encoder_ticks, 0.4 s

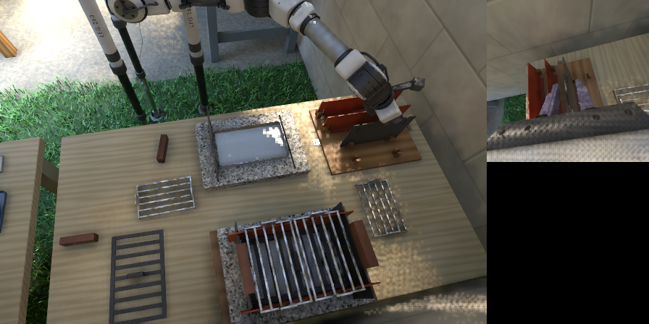R joints -79 97 98 56 121 72 -74, 658 673 163, 0 69 -73, 100 0 -1, 30. Torso joints 627. Base. Camera 1037 148 824, -42 11 -90, 19 98 3
1148,3155,3166,2691,3423,2870,1204,30,627,0,0,2048

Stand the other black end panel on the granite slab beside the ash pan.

1154,3127,3182,2675,3442,2842,1193,30,627,0,0,2048
